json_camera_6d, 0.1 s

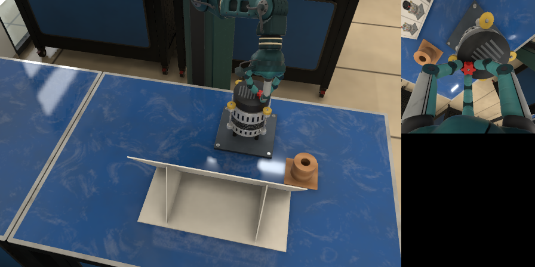R 181 -120 1081, 1 62 78, 3 -78 62, 27, tips 0 -22 152, 20 11 151, -18 11 152. Base. Camera 981, -1 -63 -78
{"arm": {"position": [0.181, -0.120, 1.081], "rotation": [-1.000, -0.019, 0.022, 0.029, -0.783, 0.622], "gripper": 0.027, "thumb": [0.000, -0.022, 0.152], "index": [0.020, 0.011, 0.151], "middle": [-0.018, 0.011, 0.152]}, "base": [0.000, 0.000, 0.000]}

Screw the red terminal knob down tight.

{"arm": {"position": [0.181, -0.119, 1.081], "rotation": [-0.931, 0.289, -0.222, -0.364, -0.722, 0.588], "gripper": 0.010, "thumb": [0.000, -0.016, 0.149], "index": [0.011, 0.006, 0.147], "middle": [-0.008, 0.005, 0.147]}, "base": [0.000, 0.000, 0.000]}
